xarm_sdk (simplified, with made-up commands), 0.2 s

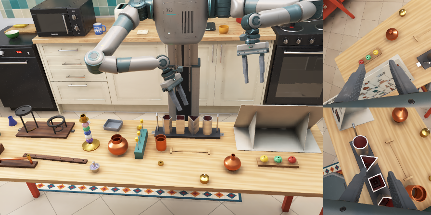R 450 25 198, 23 40 -89, 86 -51 0, 50. L 529 359 400, 41 10 -91, -38 -89 -27, 58. Base. Camera 1674 101 1049, -81 -13 -57, -11 99 -6
right.set_servo_cartesian([450.3, 25.4, 197.6, -179.7, -27.5, 59.2])
right.set_gripper_position(334)
left.set_servo_cartesian([528.5, 358.6, 399.7, -163.6, -18.9, -28.6])
left.set_gripper_position(383)
base.move(0.0, 0.0, 0.0)

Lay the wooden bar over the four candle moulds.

right.set_servo_cartesian([448.3, -25.5, 201.3, -179.7, -27.4, 62.2])
left.set_servo_cartesian([528.6, 358.5, 399.7, -163.5, -18.9, -28.6])
base.move(-0.1, 0.1, 0.0)
